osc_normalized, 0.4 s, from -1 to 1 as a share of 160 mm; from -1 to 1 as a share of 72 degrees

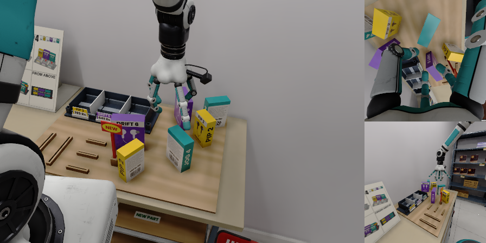R 533 -164 213, 1 0 -100, -14 99 0, 54, tips 0 -35 146, 112 -36 130, 21 28 146, -21 28 147, -111 -36 131. Base. Camera -67 -183 637, 78 -3 -63, 3 -100 9

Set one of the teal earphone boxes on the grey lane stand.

[-0.165, -0.219, -0.234, 0.000, 0.005, 0.350, 0.32, 0.000, 0.000, 0.000, 0.000, 0.000, 0.000, 0.000, 0.000, 0.000, 0.000, 0.000, 0.000, 0.006, 0.000, 0.003, 0.000, 0.000, 0.000]
